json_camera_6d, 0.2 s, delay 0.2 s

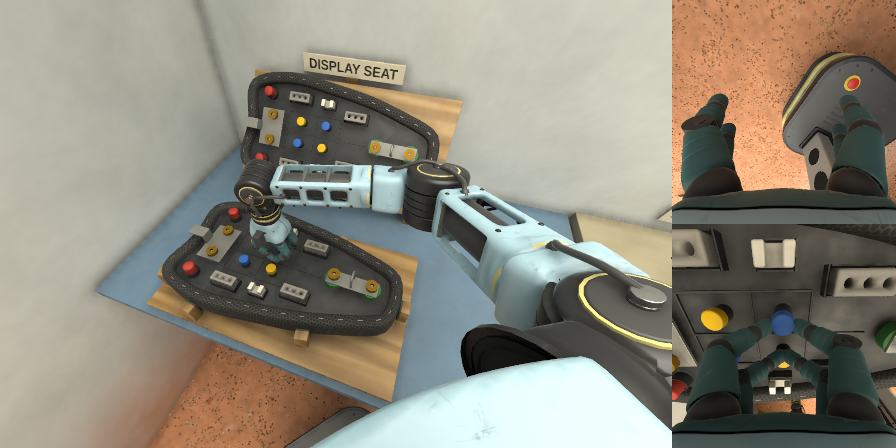R -141 69 663, 0 64 77, 94 26 -22, 15, tips 19 -17 130, 19 15 130, -19 5 127, -19 -5 127. L -285 789 599, 0 64 77, 54 -64 54, 112, tips 19 66 131, 19 -66 131, -19 -66 131, -19 66 131. Base. Head -29 50. Camera 1451, 0 -64 -77
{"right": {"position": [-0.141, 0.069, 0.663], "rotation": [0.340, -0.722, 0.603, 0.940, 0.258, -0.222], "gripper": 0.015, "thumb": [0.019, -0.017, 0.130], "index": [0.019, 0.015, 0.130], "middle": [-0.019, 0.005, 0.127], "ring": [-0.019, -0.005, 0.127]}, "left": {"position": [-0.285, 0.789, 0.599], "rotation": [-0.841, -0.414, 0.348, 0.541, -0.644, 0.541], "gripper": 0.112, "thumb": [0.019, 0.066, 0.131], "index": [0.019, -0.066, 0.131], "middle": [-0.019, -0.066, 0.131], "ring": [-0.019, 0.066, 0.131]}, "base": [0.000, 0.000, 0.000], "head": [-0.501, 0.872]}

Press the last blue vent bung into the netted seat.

{"right": {"position": [-0.141, 0.074, 0.669], "rotation": [0.341, -0.722, 0.602, 0.940, 0.258, -0.223], "gripper": 0.000, "thumb": [0.019, 0.006, 0.119], "index": [0.019, -0.022, 0.106], "middle": [-0.019, -0.019, 0.110], "ring": [-0.019, 0.020, 0.110]}, "left": {"position": [-0.286, 0.789, 0.599], "rotation": [-0.841, -0.414, 0.348, 0.541, -0.644, 0.541], "gripper": 0.112, "thumb": [0.019, 0.066, 0.131], "index": [0.019, -0.066, 0.131], "middle": [-0.019, -0.066, 0.131], "ring": [-0.019, 0.066, 0.131]}, "base": [0.000, 0.000, 0.000], "head": [-0.501, 0.872]}
